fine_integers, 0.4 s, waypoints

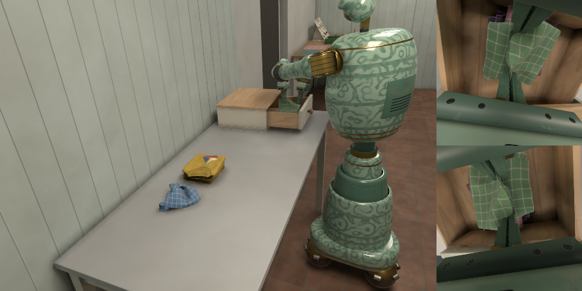R 475 20 897, 4 29 -96, 58 -78 -21, 2. L 546 72 897, -19 11 -98, -56 80 20, 3. Base. Camera -997 1270 1558, 82 -38 -43, -46 -88 -9
47484,1954,89721,-27359,-8717,-1784,197,54617,7190,89654,9089,-28422,-2506,308,0,0,0

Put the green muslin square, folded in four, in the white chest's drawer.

48143,1129,89670,-27408,-8719,-1669,1997,55054,6508,89659,9087,-28416,-2509,2008,-1,-7,0
